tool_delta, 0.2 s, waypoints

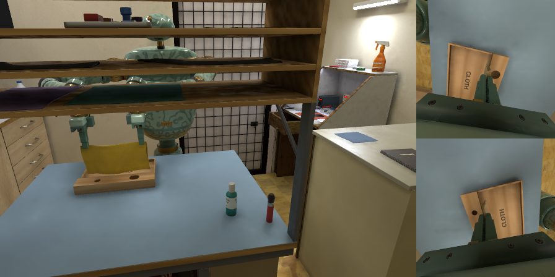R -482 374 945, 0 100 0, -17 0 99, 3. L -271 371 977, 0 100 1, 17 1 -99, 3. Base. Camera 544, 0 35 94, 100 1 0

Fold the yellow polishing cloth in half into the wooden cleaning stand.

R501500501500501499502 L499501501499499500503 B500500500
